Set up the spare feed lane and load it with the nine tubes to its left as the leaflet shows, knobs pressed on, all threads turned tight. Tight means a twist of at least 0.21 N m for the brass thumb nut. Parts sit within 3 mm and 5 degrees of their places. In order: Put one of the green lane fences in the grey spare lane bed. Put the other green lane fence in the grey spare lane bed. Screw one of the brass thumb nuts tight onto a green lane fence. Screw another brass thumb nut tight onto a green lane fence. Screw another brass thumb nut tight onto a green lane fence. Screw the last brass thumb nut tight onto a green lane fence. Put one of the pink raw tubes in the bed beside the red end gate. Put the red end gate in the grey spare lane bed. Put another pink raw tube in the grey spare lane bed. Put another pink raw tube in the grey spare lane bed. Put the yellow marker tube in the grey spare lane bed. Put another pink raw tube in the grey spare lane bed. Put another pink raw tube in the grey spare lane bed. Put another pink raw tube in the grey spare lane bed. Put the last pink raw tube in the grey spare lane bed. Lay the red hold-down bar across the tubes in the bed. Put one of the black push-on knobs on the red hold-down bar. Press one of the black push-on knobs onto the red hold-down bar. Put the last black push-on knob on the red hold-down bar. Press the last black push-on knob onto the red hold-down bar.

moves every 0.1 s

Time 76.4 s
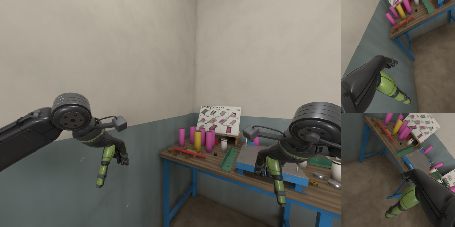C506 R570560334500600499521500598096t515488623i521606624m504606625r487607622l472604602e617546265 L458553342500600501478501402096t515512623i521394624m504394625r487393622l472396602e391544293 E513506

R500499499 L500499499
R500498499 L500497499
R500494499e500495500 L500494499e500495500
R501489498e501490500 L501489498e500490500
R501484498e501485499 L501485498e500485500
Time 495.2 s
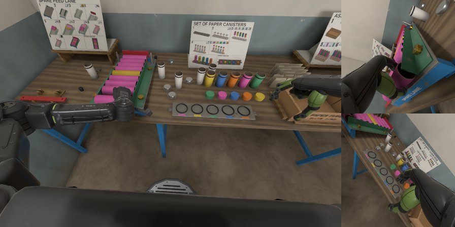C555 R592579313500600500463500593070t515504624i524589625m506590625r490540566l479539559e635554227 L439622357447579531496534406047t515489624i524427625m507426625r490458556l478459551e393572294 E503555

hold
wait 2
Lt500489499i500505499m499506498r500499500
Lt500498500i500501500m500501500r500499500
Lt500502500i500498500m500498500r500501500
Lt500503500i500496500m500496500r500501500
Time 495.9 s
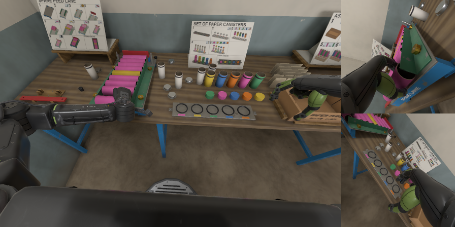C555 R592579313500600500463500593070t515504624i524589625m506590625r490540566l479539559e635554227 L439622357447579531496534406049t515490624i524427625m507425625r490457556l478459551e393572294 E503555

Lt500506500i500489500m500490500r500501501l500500501
Lt500510500i500485500m500487500r500501502l500501503
Lt500504500i500489500r500501506l501502506
Lt500499500
hold
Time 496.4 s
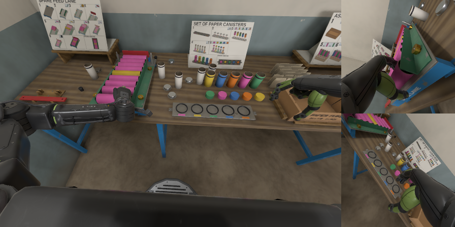C555 R592579313500600500463500593070t515504624i524589625m506590625r490540566l479539559e635554227 L439622357447579531496534406072t515498624i524411625m507411625r490460561l479461555e393572294 E503555

Lr500500502l500500502
L499495499r500500502l500500502
L499483500r500500502
L498471501499500498500r500500502l500500502e494484500
L494463500498501495500r500500502e487478494
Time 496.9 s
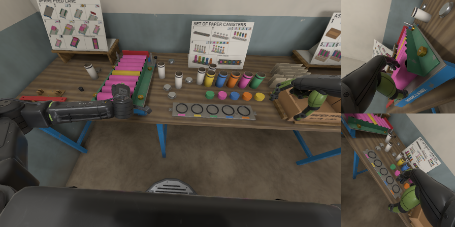C555 R592579313500600500463500593070t515504624i524589625m506590625r490540566l479539559e635554227 L439616358448580531496534406070t515496624i524411625m507411625r490460565l479461559e392569294 E503555

L485464495496501491500e478478482
L470475486493501487500e467479464
L459486479493500485500e461480449
L454495475493500486500e464482441
L453502475493501487500e469481437
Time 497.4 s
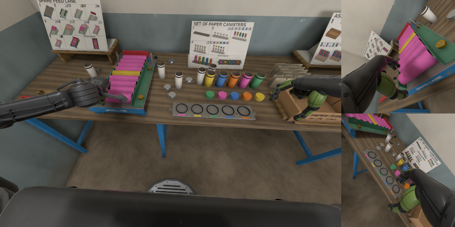C554 R592579313500600500463500593070t515504624i524589625m506590625r490540566l479539559e635554227 L423605350467592522501523403070t515496624i524411625m507410625r490460566l478461560e375558273 E503555

L454510477494502487500
L455516478495502488500
L455519480496503489500
L456522482496504490500
L457525485496504491500
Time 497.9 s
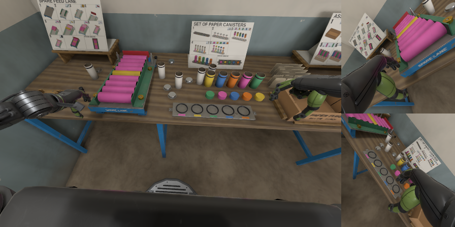C554 R593579313500600500463500593070t515504624i524589625m506590625r490540566l479539559e635554227 L400615339489598514499514401070t515496624i524411625m507410625r490460566l478461560e367550244 E503555

L458528488497504492500
L461530491499503494500
L467530493499502495500
L476526496
L485518498500501499500
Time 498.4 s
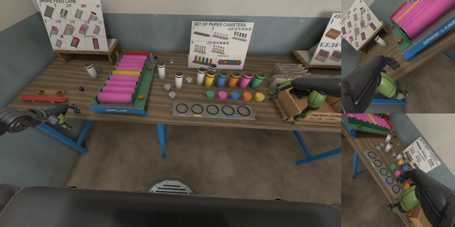C554 R593579313500600500463500593070t515504624i524589625m506590625r490540566l479539559e635554227 L381631334500599510496510401070t515496624i524411625m507410625r490460566l478461560e368548240 E503555

L493508499
hold
hold
hold
hold
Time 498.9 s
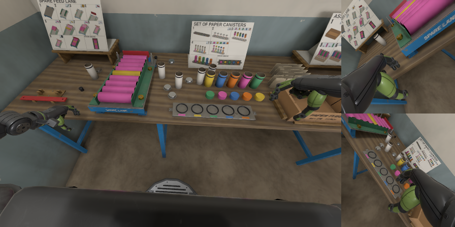C554 R593579313500600500463500593070t515504624i524589625m506590625r490540566l479539559e635554227 L379633334500599511495511401070t515496624i524411625m507410625r490460566l478461560e367549241 E503555

L501499500
L502499501
hold
hold
L501499499
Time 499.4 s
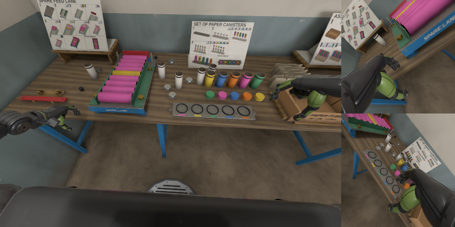C554 R593579313500600500463500593070t515504624i524589625m506590625r490540566l479539559e635554227 L380633334500599511495511401070t515496624i524411625m507410625r490460566l478461560e367549241 E503555

hold
B501501500
B504507500
L500499500 B509516500
B514525499
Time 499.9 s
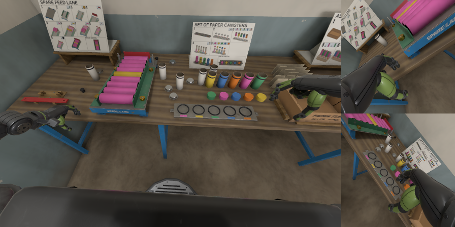C554 R592579313500600500463500593070t515504624i524589625m506590625r490540566l479539559e635554228 L379632335500599511495511401070t515496624i524411625m507410625r490460566l478461560e367549241 E503555

B518534499
B523541499
B527547499
B529552499
B531556499
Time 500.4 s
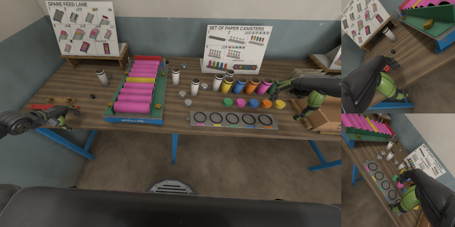C554 R592579313500600500463500593070t515504624i524589625m506590625r490540566l479539559e638554226 L380633334500599511495511401070t515496624i524411625m507410625r490460566l478461560e370549239 E503555

B532558499
B533559499
B532558499
B531555499
B528551499
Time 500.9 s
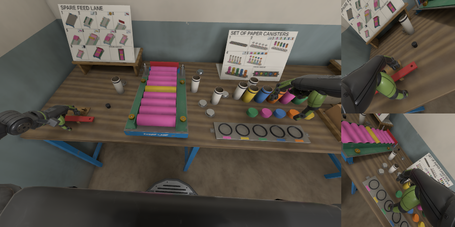C555 R593579313500600500463500593070t515504624i524589625m506590625r490540566l479539559e639554225 L380633334501599510495510401070t515496624i524411625m507410625r490460566l478461560e371549239 E503555

B525545499
L503497498500500500500 B522539499
L503497498 B518532499
B513523499
B508514500
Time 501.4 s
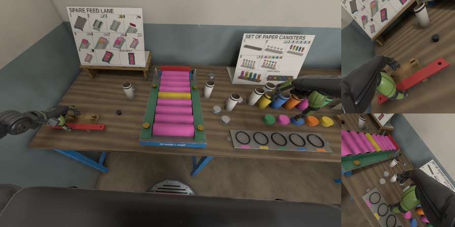C555 R593579313501600500463500593070t515504624i524589625m506590625r490540566l479539559e637554225 L381633334501599510495510401070t515496624i524411625m507410625r490460566l478461560e370549239 E503555

hold
hold
L503496498t500499500i500501500m500501500 B500500500
L501487499t500495500i500505500m500505500
L500476501
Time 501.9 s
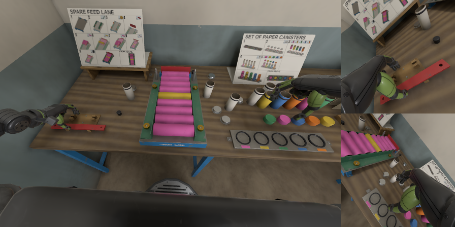C554 R592579313500600500463500593070t515504624i524589625m506590625r490540566l479539559e635554227 L380629334501599510495510401064t515493625i524414625m507414625r490460566l478461560e367548240 E503555

L501463501500498498500t500496500i500505500m500505500
L503457500500497496500t500496500i500505500m500505500
L504472498500494493500t500496500
L504495496500493492500t500499500i500501500m500501500
L499520495500499499500t500493500i499504500m500504500r500500499l500500499
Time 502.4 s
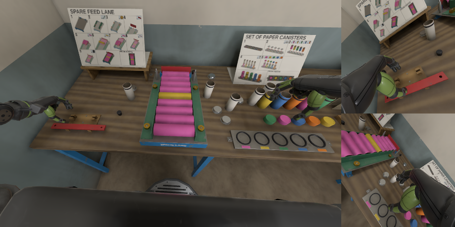C554 R592579313500600500463500593070t515504624i524589625m506590625r490540566l479539559e635554228 L382617334509599511504511401054t515488625i524419625m507419625r490460566l478461560e368545234 E503555

L494534495501505507500t500498500i500502500m500502500r499500500
L495534497501506507500t500492499i500504500m500504499r500500498l501499498
L497526498501504504500t500502500i500498500m500498500r500500501l501500500
L499514499500502502500m500498500r500500501
Ll500500501
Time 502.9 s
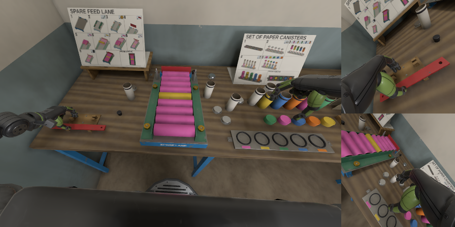C554 R593579313500600500463500593070t515504624i524589625m506590625r490540566l479539559e635554227 L380631332501599511496511401051t515486624i523420625m507420625r490460566l479461559e368547238 E503555

hold
hold
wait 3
L499499500
hold
hold
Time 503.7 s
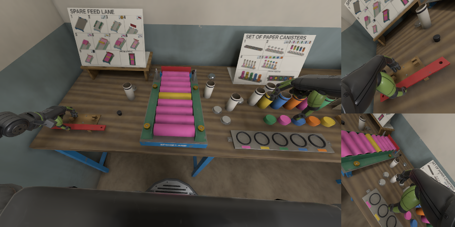C554 R593579313500600500463500593070t515504624i524589625m506590625r490540566l479539559e635554227 L379631332501599511496511401052t515487625i523420625m507420625r490460566l479461560e367547239 E503555

hold
L501507500t500494500i500505500m500505500
L501515500
L501520499i500505500m500505500
L501520500t500496500i500505500m500505500
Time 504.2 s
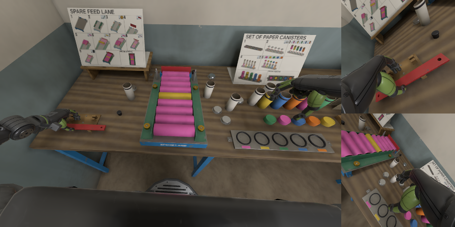C554 R593579313500600500463500593070t515504624i524589625m506590625r490540566l479539559e635554227 L380637333501599511496511401042t515481625i523425625m507425625r490460566l479461560e367549241 E503555

L501519500t500496500i500505500m500505500
L501515500t500496500i500505500m500505500
L501508499t500496500i500505500m500505500
Lt500495500i500505500m500505500
Lt500495500i500505500m500505500
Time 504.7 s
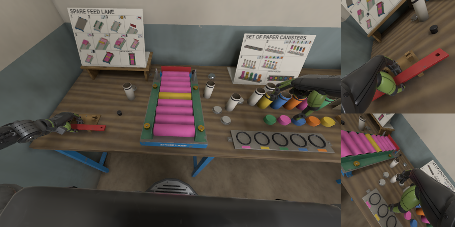C554 R593579313500600500463500593070t515504624i524589625m506590625r490540566l479539559e635554227 L380644333501599511496511401028t515475625i524433626m507433626r490460566l479461560e368552245 E503555

Lt500499500i500501500m500501500
Lt500491497i500504498m500504498r500500499l500500499
L500500500500501500500t501482495i499508498m499508497r500500497l500500497
Lt502477493i499511497m499511496l501500497
Lr500500497
L500497500t502477493i498512497m500511496r500500497l501499498
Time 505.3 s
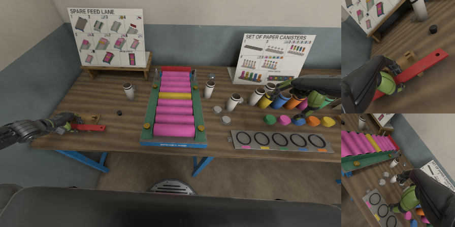C554 R593579313500600500463500593070t515504624i524589625m506590625r490540566l479539559e635554227 L380644333501599511495511401025t515474624i524434625m506434625r490460563l479461557e368552245 E503555

L502485500l500500498
L506472500r500500497l500500498
L519464501l500500498
L534463502r500499497l500499498
L544466503499500501500
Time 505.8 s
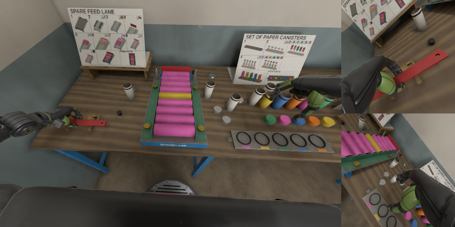C554 R593579313500600500463500593070t515504624i524589625m506590625r490540566l479539559e636554227 L388630333501599511495511401025t515474624i523434626m507434625r490460559l479460553e368548240 E503555

L547472504
L550476505499501500500r500499498l500499498
L550478504498501499500
L551481504
L552482505499500500500r499499499
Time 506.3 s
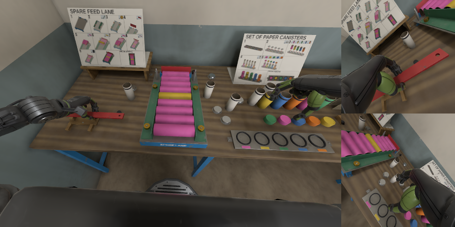C554 R593579313500600500463500593070t515504624i524589625m506590625r490540566l479539559e635554227 L415618335501600509494509401025t515474624i523434626m507434625r490458556l478459551e368551247 E503555

L552483505
L552483505499501500500e510510543
L552484506498501500500e515508549
L552485507e520508552
L553487506e526508553
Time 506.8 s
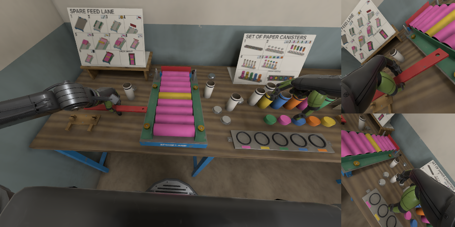C554 R593579313500600500463500593070t515504624i524589625m506590625r490540566l479539559e635554227 L443609338500600506494506400025t515474624i523434626m507434625r490458556l478459551e374557272 E503555

L553487507499500500500e531508553
L552489507e536507551
L553490507e541503549
L553490507499500500500e543501545
L553491507e548500541
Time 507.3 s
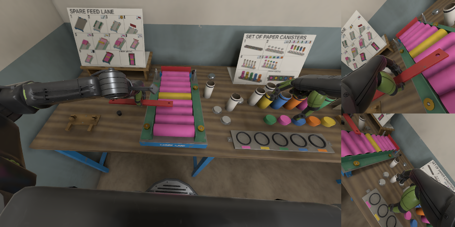C555 R592579313500600500463500593070t515504624i524589625m506590625r490540566l479539559e635554227 L469605342500600505494505400025t515474624i523434626m507434625r490458556l478459551e394560299 E503555

L552492507
L552493507500500500500
L552494506499500500500
L553494506e553498521
L552495506e555495517
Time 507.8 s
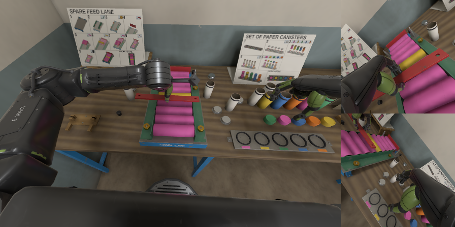C555 R592579313500600500463500593070t515504624i524589625m506590625r490540566l479539559e635554226 L498602346500600502494502400025t515474624i523434626m507434625r490458556l478459551e422560314 E503555

L552496506500499500500e555495513
L551498506
L549498506500500499500
L541500504
L529501503
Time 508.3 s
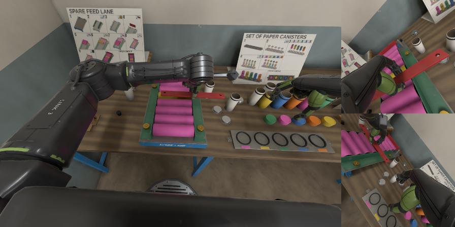C555 R592579313500600500463500593070t515504624i524589625m506590625r490540566l479539559e634554227 L528601350500600501495501400025t515474624i523434626m507434625r490458556l478459551e449559318 E503555

L514500501
hold
L498498499
hold
hold
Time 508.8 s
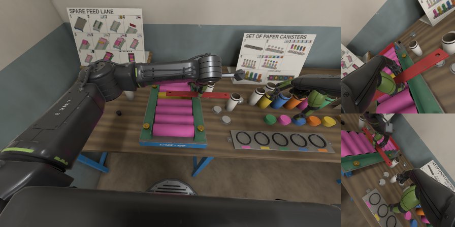C555 R592578313500600500463500593070t515504624i524589625m506590625r490540566l479539559e634554227 L532601350500600501495501400025t515474624i523434626m507434625r490458556l478459551e453559318 E503555

hold
hold
hold
hold
B502501500
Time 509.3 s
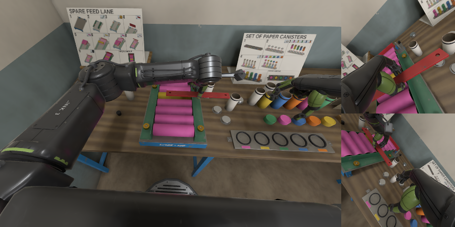C555 R592578313500600500463500593070t515504624i524589625m506590625r490540566l479539559e634554227 L532601350500600501495501400025t515474624i523434626m507434625r490458556l478459551e453559318 E503555

B510505500
L498499499 B520510501
L497500503499500500500 B531514501
L496501505 B540518501
B547522501
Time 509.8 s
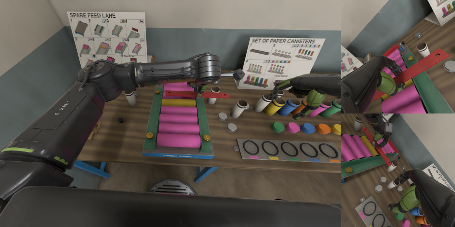C554 R591578314500600500463500593070t515504624i524589625m506590625r490540566l479539559e635554226 L532601351500600501495501400025t515474624i523434626m507434625r490458556l478459551e453559316 E503555

B551524502
B553525502
B552525501
B550524501
B546522501
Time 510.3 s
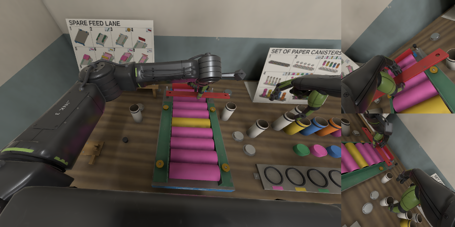C555 R592578313500600500463500593070t515504624i524589625m506590625r490540566l479539559e636554223 L532601350500600500495500400025t515474624i523434626m507434625r490458556l478459551e455559315 E503555

B540519501
B531515501
B522510501
B511505500
hold
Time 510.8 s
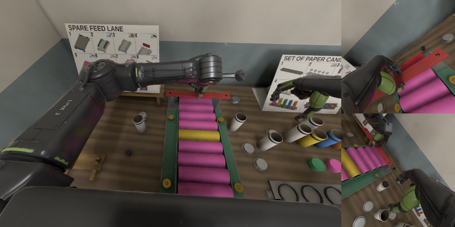C555 R592578312500600500463500593070t515504624i524589625m506590625r490540566l479539559e635555224 L533601349500600500495500400025t515474624i523434626m507434625r490458556l478459551e454559316 E503555

hold
hold
hold
hold
hold
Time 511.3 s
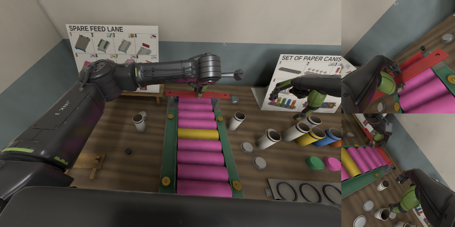C554 R592579313500600500463500593070t515504624i524589625m506590625r490540566l479539559e634554227 L532601350500600501495501400025t515474624i523434626m507434625r490458556l478459551e453559318 E503555

hold
hold
hold
L499499500
L501502510500500499500
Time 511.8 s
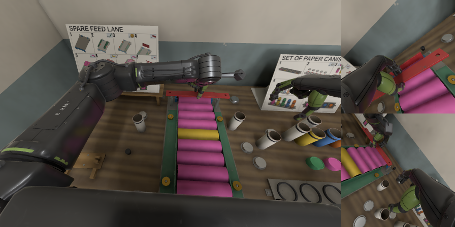C554 R592578313500600500463500593070t515504624i524589625m506590625r490540566l479539559e634554227 L532601351500600501495501400025t515474624i523434626m507434625r490458556l478459551e453559318 E503555

L504506521500501498500
L504511530
L502515533
L501518521501500500500
L499518507
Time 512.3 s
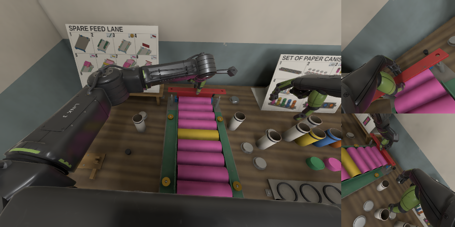C555 R592579313500600500463500593070t515504624i524589625m506590625r490540566l479539559e634554227 L534609364501600500494500400025t515474624i523434626m507434625r490458556l478459551e457563317 E503555

L499511499501500500500
hold
hold
hold
hold
L499501500
